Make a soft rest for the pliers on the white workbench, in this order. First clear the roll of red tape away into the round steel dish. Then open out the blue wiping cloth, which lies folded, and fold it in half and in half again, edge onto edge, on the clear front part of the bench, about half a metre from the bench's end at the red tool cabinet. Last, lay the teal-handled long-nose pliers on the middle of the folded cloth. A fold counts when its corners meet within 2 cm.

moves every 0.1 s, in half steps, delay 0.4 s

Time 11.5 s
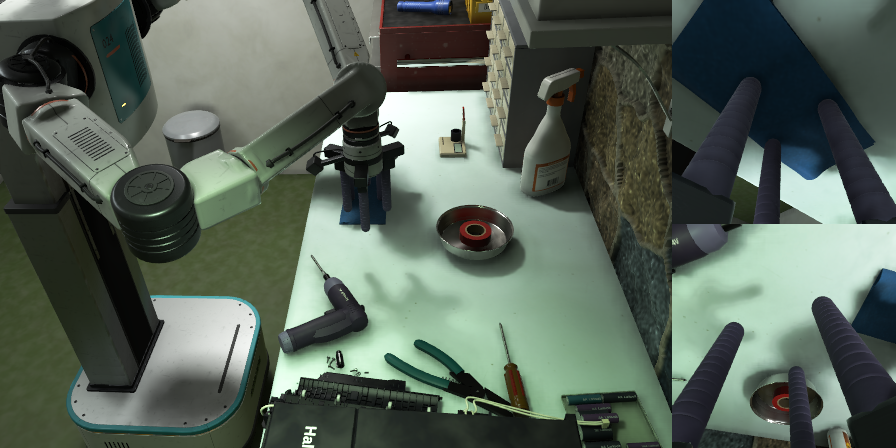C537 R503672487501600496418503558070e431616423 L503693539500600500582500442060e465567607

R506534582 L517492566504500499500e497502541
R503528564 L511492551
R501518544 L506494536
R500508522 L503496518
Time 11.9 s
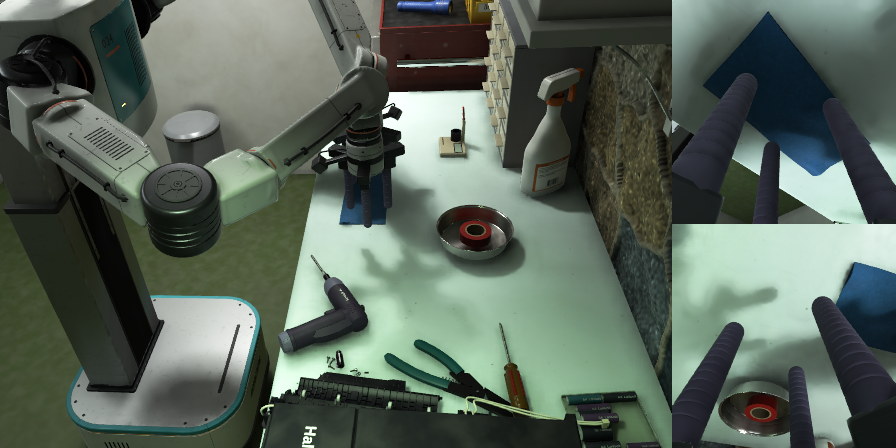C537 R504680502501600496418503558070e438621433 L507687549501600502582500442069e463564616

hold
hold
R498498500
hold
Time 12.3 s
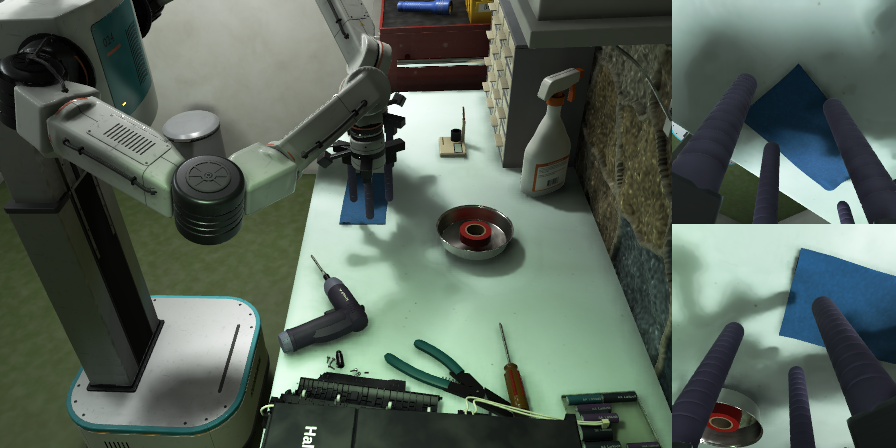C537 R505686515501600496418503558070e442624441 L509686560501600503582501442069e462563622

hold
hold
R500500498
hold
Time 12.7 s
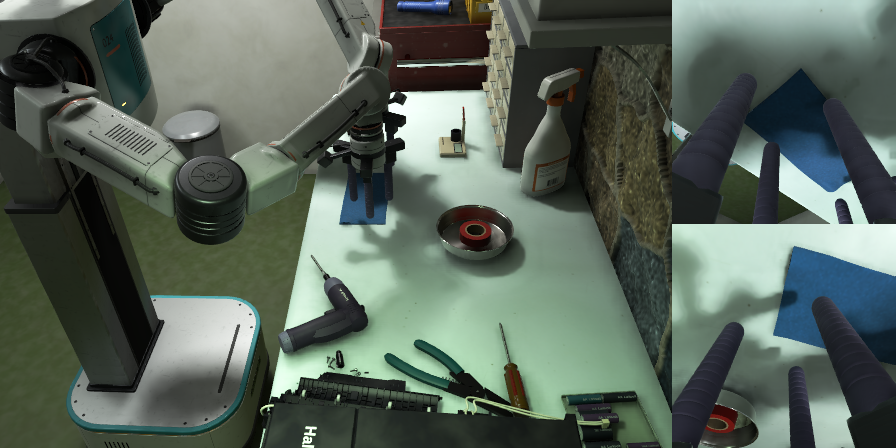C537 R505686515501600496418503558070e442624441 L510686560501600504582501442069e462563621

hold
hold
R494516501500504500500 L498516500500504498500
R492534499500506500500 L500534498500506498500
R494536499 L502536498500504500500
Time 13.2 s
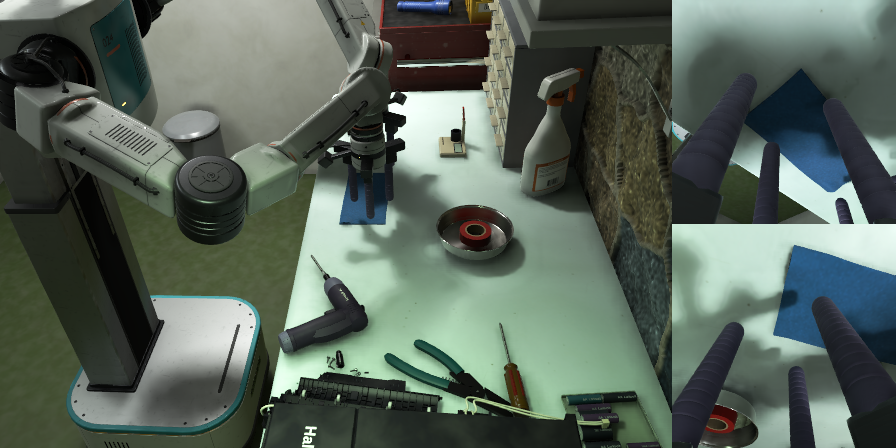C537 R505686515501600496418503558070e442624441 L510686560501600504582501442069e462563621

R496528499500504498500 L502528500500504500500
R496522501 L498522500
R496516501 L496518501
R498508500 L498508500
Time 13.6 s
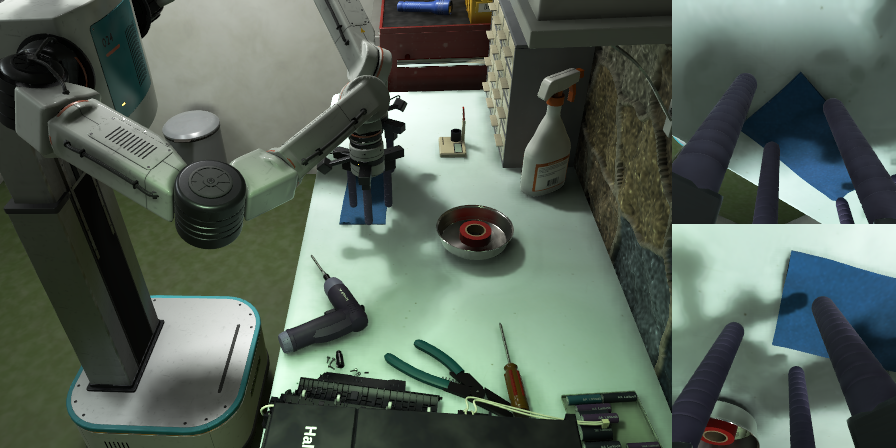C537 R504692515501600496420503560070e441627441 L510692559502600503580501440069e464567620

R498502500
hold
hold
R494502503500500500489e499510504 L494502499500500498490
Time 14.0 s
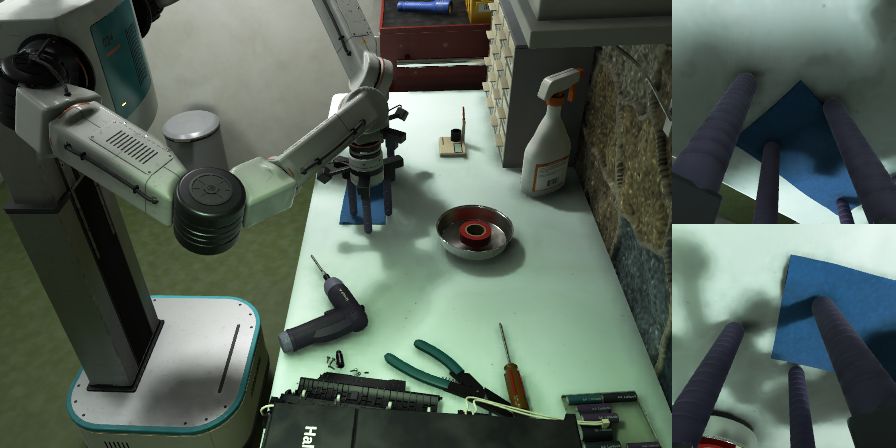C537 R504696515502600496421504561070e440630441 L510696559502600504579501439069e465569619

R489502508500500500477e499512506 L487502496500500498478
R487502508 L485502494
R489500508498500498490 L485502496502500498490
R489500506498500498490 L488502498502500498490
R487502508500498498490 L485502496500500498490
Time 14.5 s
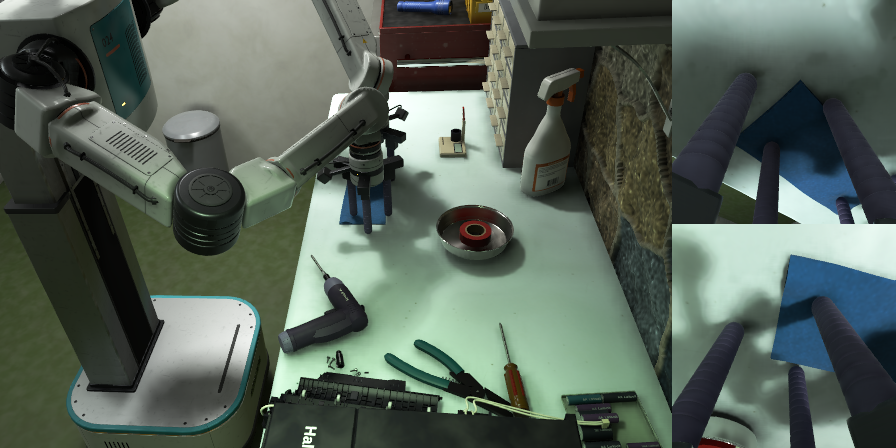C537 R504696515501600496421503561066e440631442 L510696559502600503579500439068e464569619

R487502508500500498490 L485502496500500498490
R485502509500500498490 L485502496502500498490
R487502508499500496490 L485502496501500496490
R489502508499500496490 L485502496499500496490
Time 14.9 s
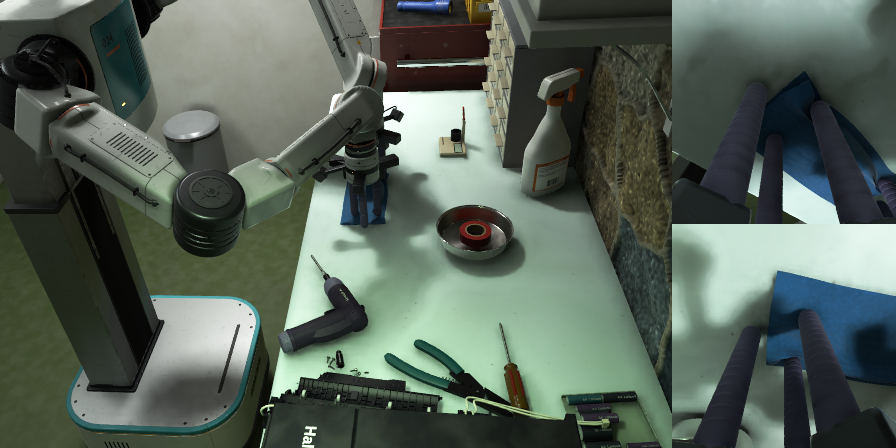C537 R501696517502600496421504561036e440631442 L507696558503600503579500439053e464567618

R491500506499500496491 L488504498499500496490e502504498
R492502503500500498492 L494504499501500496490e502506498
R496502501498500500495 L496502501500500498490e502506500
R498498500498500500495 L496502501500500500490
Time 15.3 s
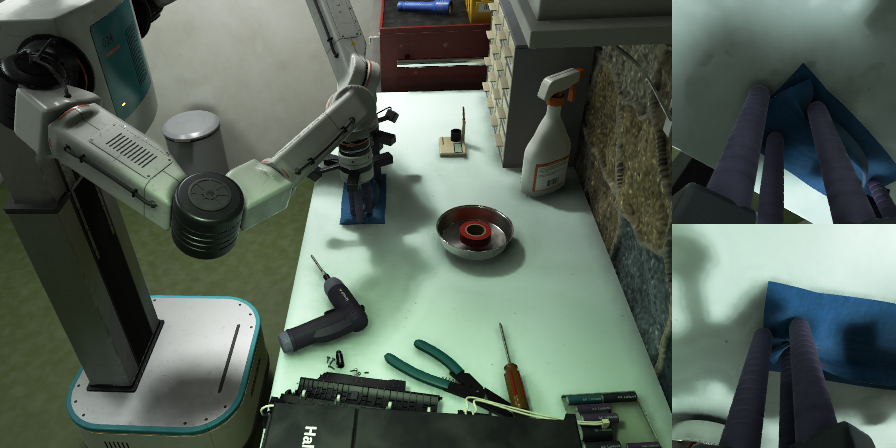C537 R499696519504600496421506561016e439632441 L504696557505600503579498439041e463565617

R492488501503500504495 L492490501501500504490
R484476503505500507500 L486478502499500508490
R482468503506500509500 L482468501498500511490
R482466503504500510500 L482466501498500511483
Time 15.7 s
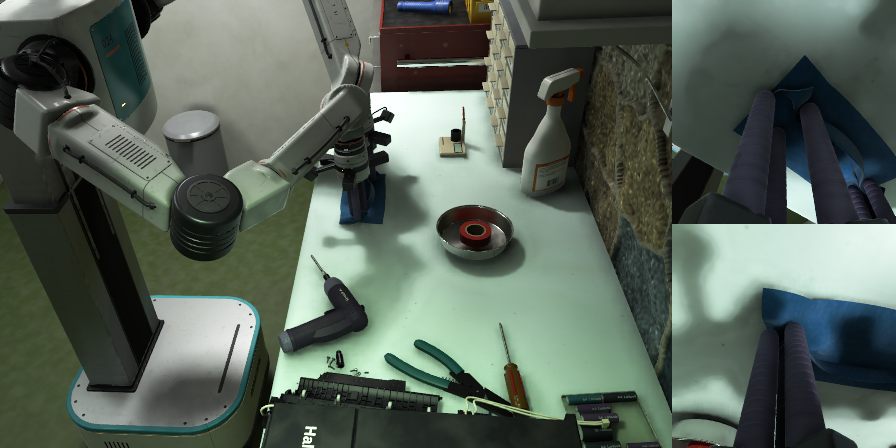C537 R498696519505600495421507561009e439632441 L503696556506600503579497439020e463565617

R485468505504500510500 L482468501498500511500
R487472504503500508500 L484472503497500509500
R490482502503500506490 L490482502
L496494501500500502500
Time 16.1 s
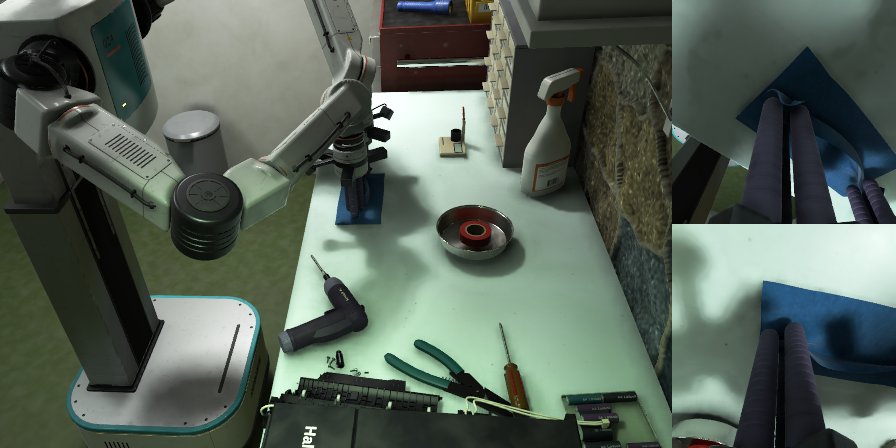C537 R495691520500600499421501561009e439630440 L500691556500600502579501439010e462563621

hold
hold
hold
hold
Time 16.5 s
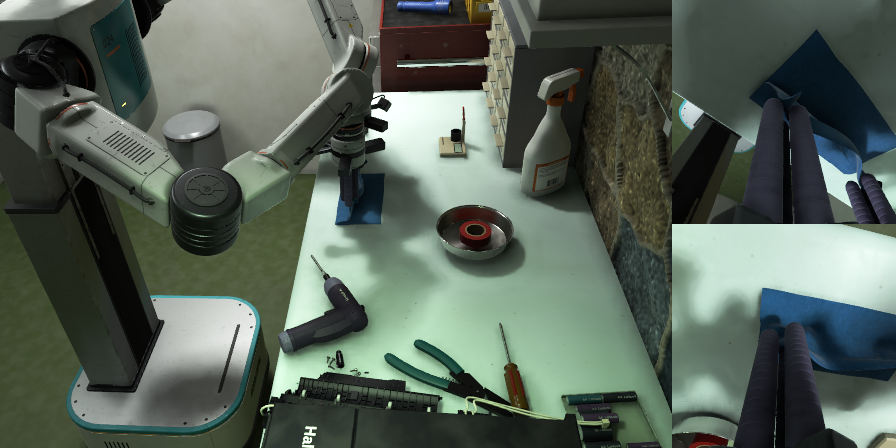C537 R493686520495600501421495561009e440628439 L498686557495600500579504439009e461562623

hold
hold
hold
hold
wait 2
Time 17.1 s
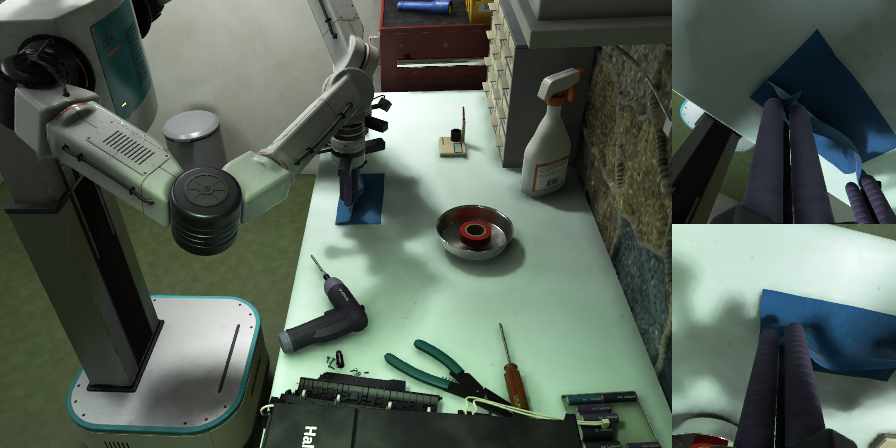C537 R493686520495600501421495561009e440628439 L498687557495600501579505439009e461562623

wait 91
R500486500500498502500 L498486500500498502500
R500474500501498504500 L496472501501498504500
R502468502501498504500 L496466499501496504500
R502468502501496504500 L496468499501496504500
R502470500501496504500 L498470500501496504500
R500476500 L498478500501498504500
R498488500498500502500 L498488500
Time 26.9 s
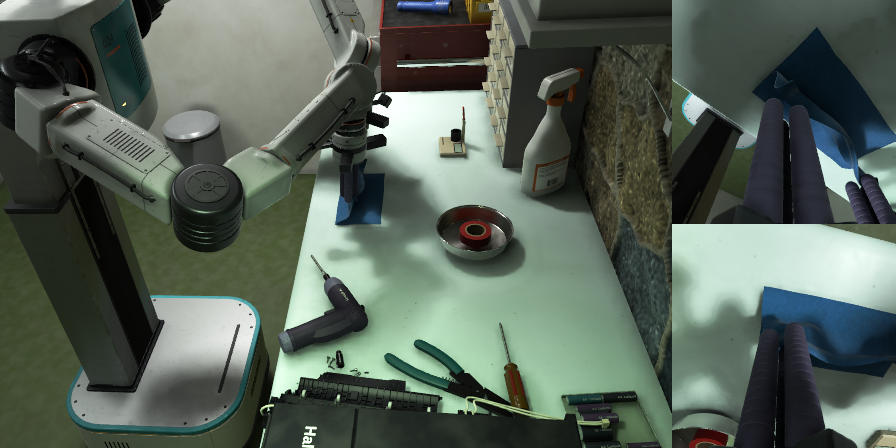C537 R494682520492600501420493559009e441626440 L498682556493600501580506441009e460560623

hold
R500498500500500500500
R498498500
hold
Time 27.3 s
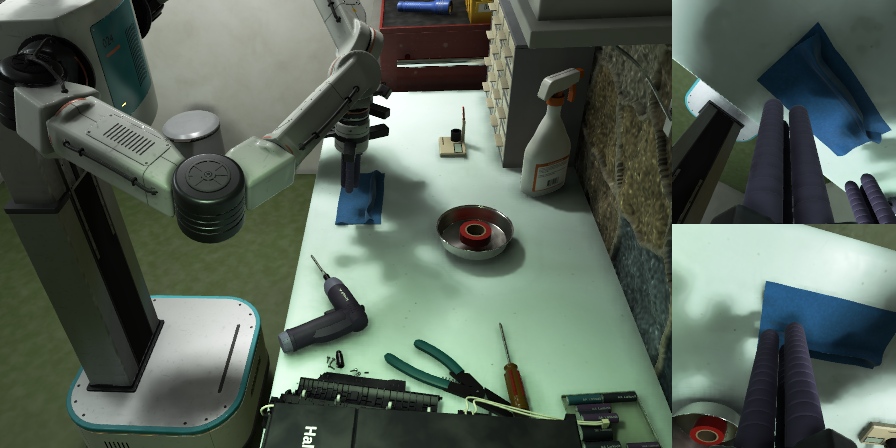C537 R494678520490600501419491558009e443622440 L498678556490600501581509442009e459558624

hold
hold
hold
hold
hold
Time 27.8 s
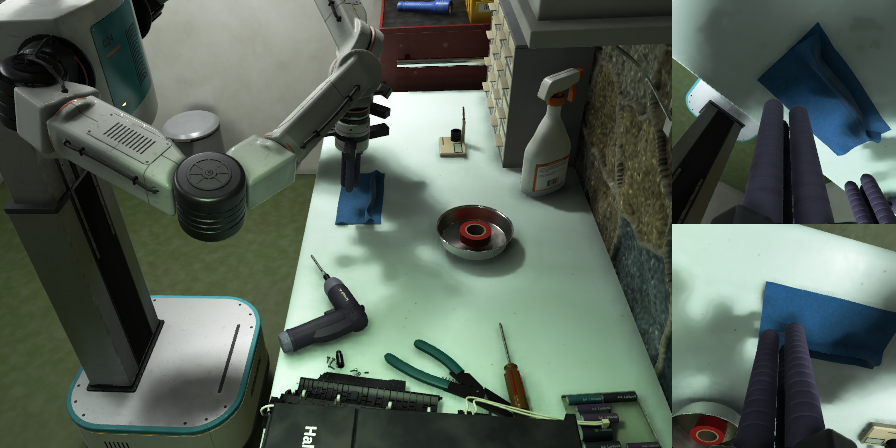C537 R494678520490599501419491558009e443622440 L498678556490600501581509442009e459558624

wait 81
R516512497498500498500 L518510497501500494500
R536526494496500499500 L542522495500500488500
R551536491494498499500 L561534492501500484500
R559542490493498497500 L572542492503500479500
R545546492 L561542492501500480500
R524544496497500496500 L539538493500500486500e515534479
R504538499 L516536497501500492500e512532488
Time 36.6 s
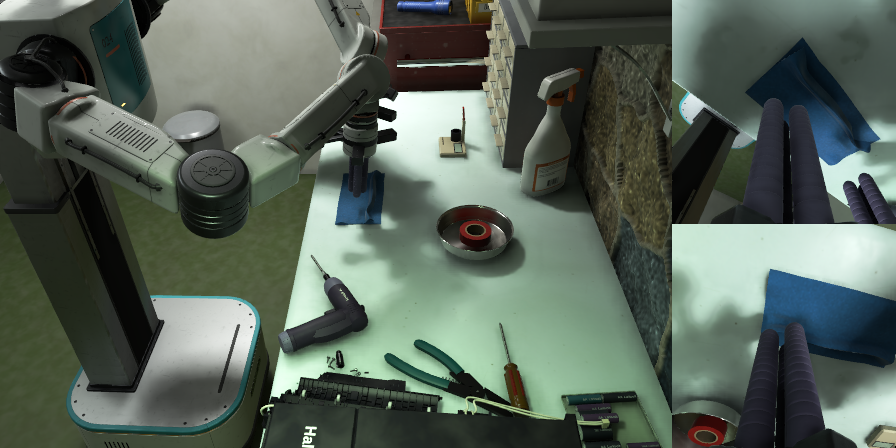C537 R501683519490599498419493558009e445623445 L506682555497600502581503442009e461561620

R494530501 L500534500
R486522502 L494526501
R482512503 L494518501500496498500
R486504500 L494510503500480498500
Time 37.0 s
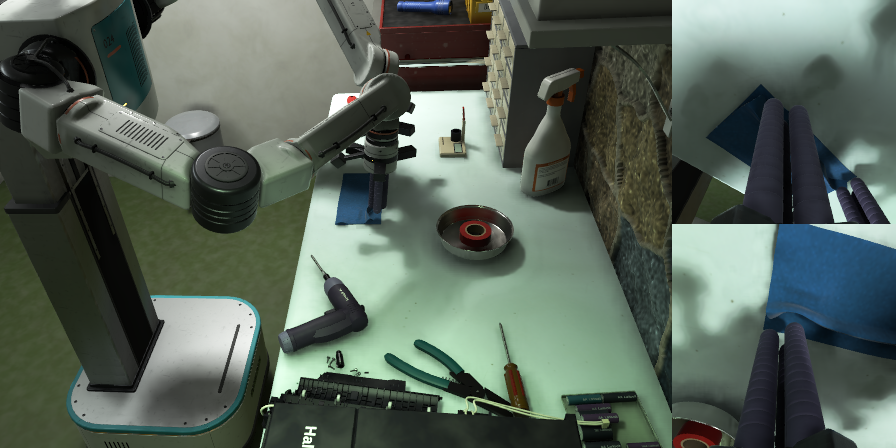C537 R508693518492600495418496558009e446626449 L516692554507600503581496442009e464567614

R494502499 L495502505500462500500
L493504507500444500500
L493504507500432500500e499492468
L491504506500424502500e499496468
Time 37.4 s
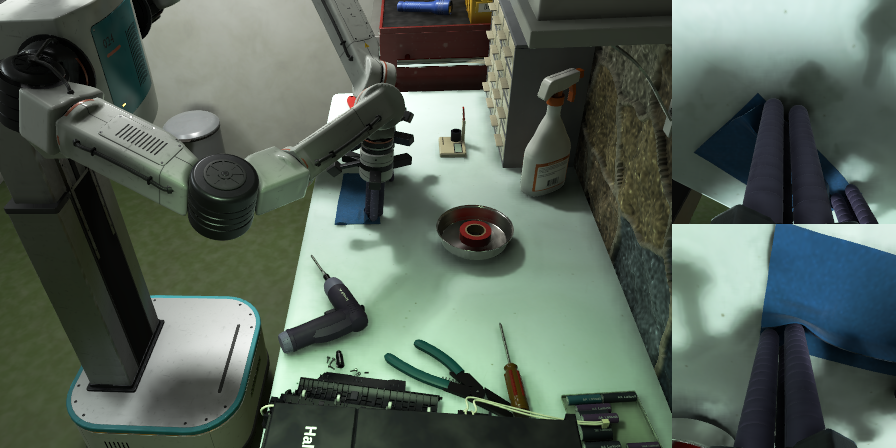C537 R505696518492600496418496558009e445628448 L515696554508600503585495447009e465568612

L489504506500422502500e498496464
L489504506500422500500e496492462
L488504504500422500500e496494462
L488502502502422500500e496496462
